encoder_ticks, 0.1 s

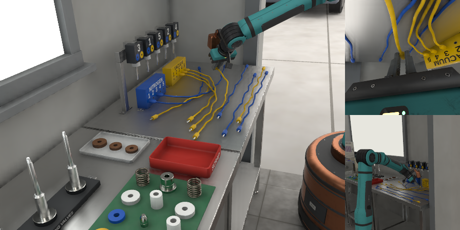R joints -30 5 110 -45 57 90, 711 216 866, 51 -39 -76, 60 80 -1, 13. Camera 93 1573 1349, 49 -76 -44, -85 -52 -6
1712,2104,3298,1533,2692,3067,13

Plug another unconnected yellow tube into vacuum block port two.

1720,2103,3300,1543,2595,2954,0
